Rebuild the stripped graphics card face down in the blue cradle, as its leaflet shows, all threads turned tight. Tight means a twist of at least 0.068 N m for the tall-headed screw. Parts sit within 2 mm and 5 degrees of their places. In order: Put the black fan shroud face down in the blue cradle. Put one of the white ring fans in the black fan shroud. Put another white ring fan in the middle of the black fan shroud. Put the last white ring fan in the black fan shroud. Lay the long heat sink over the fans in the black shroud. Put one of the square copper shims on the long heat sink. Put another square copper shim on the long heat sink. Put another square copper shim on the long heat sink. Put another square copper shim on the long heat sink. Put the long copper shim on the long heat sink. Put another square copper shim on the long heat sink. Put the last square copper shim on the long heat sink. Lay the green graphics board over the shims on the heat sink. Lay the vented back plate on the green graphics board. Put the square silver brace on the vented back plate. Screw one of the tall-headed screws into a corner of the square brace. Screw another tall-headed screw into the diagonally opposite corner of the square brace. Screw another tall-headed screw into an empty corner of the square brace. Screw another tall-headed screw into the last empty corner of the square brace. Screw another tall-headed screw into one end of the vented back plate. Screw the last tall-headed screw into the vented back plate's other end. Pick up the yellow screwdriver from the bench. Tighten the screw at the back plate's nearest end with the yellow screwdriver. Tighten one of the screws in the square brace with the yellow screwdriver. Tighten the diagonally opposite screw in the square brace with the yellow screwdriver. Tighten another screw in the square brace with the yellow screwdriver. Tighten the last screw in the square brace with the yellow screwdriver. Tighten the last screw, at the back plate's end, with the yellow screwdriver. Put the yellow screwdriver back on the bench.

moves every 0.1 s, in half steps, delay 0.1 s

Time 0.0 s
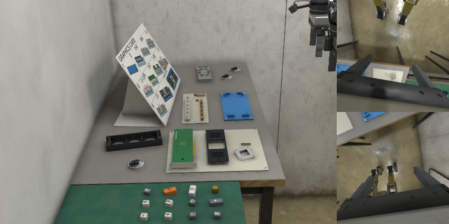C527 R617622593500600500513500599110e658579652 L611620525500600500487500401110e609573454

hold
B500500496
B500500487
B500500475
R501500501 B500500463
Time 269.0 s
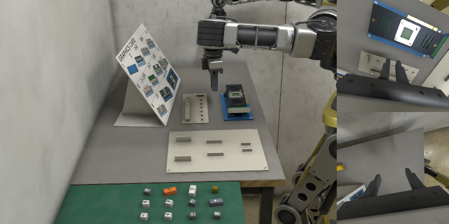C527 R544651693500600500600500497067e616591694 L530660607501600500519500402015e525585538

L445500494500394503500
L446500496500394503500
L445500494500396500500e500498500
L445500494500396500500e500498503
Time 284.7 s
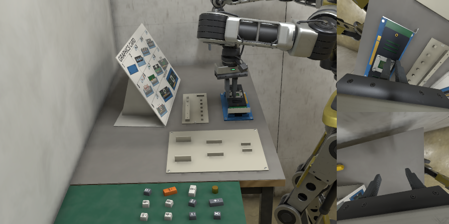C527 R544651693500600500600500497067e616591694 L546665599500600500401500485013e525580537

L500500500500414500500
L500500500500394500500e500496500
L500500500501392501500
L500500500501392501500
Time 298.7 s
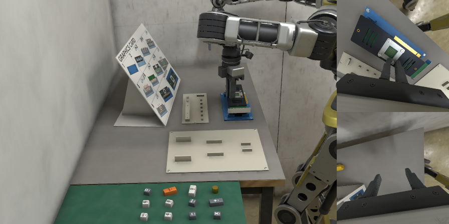C527 R544651693500600500600500497067e616591694 L546665599499600500544500410013e526579537

L500500500500390500500
L500500500500390500500e501496504
L500500500500392500500
L500500500500392500500
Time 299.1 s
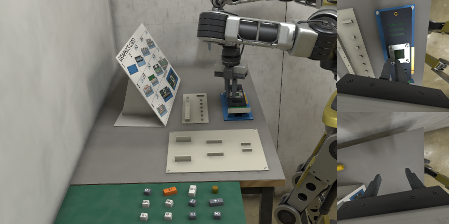C527 R544651693500600500600500497067e616591694 L546665599500600500596500472013e526579537

L500500500500390500500
L500500500501390501500e501498504
L500500500501392501500
L500500500500392500500e501494504
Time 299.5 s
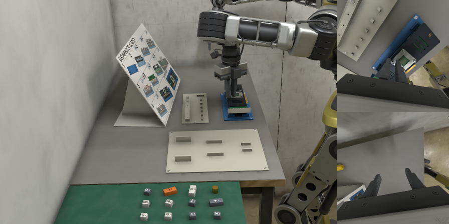C527 R544651693500600500600500497067e616590694 L546665599500600500591500542013e526579537

L500500500500390500500
L500500500500390500500
L500500500500392500500
L500500500500392500500e500498500
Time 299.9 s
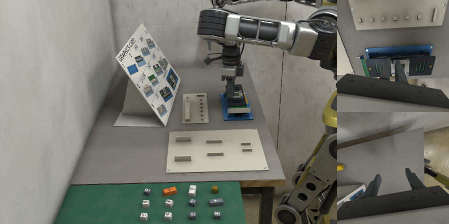C527 R544651693500600500600500497067e616590694 L546665599500600500521500598013e526578537

L500500500500390500500
L500500500500390500500e501492501
L500500500500416500500
L500500500500460500500
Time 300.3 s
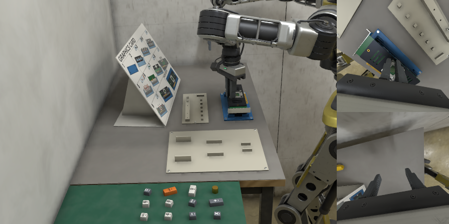C527 R544651693500600500600500497067e616591694 L546665599500600499443500582013e526578538

hold
hold
L500500500500546500487
L500500500500592500500
